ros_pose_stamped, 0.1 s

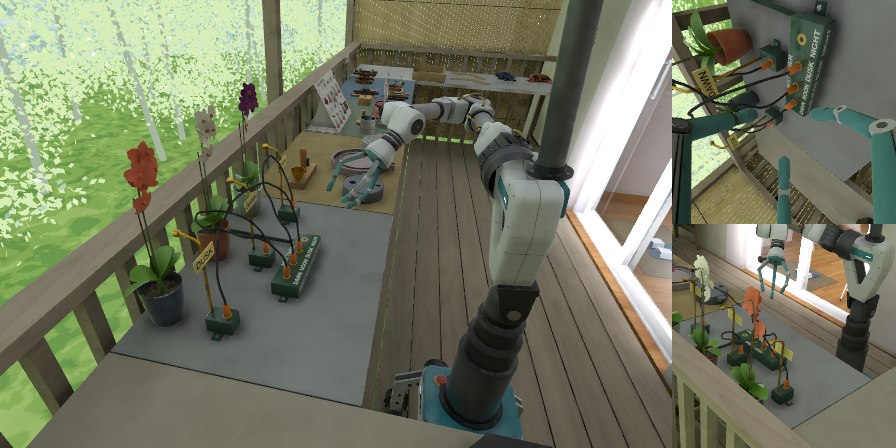R 478 -148 229, 55 54 -64, -84 39 -38, 72, tips 0 -42 199, 37 21 199, -36 21 199. Base. Camera 318 805 757, 15 -83 -54, -98 -20 4
pose: {position: {x: 0.4783, y: -0.1483, z: 0.2285}, orientation: {x: -0.549, y: 0.721, z: 0.053, w: 0.419}}
gripper: {position: 0.0718}
thumb: {thumb_x: 0.0000, thumb_y: -0.0424, thumb_z: 0.1993}
index: {index_x: 0.0366, index_y: 0.0211, index_z: 0.1994}
middle: {middle_x: -0.0364, middle_y: 0.0213, middle_z: 0.1995}
base: {forward: 0.0000, left: 0.0000, turn_left: 0.000}

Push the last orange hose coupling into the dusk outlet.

finished: true
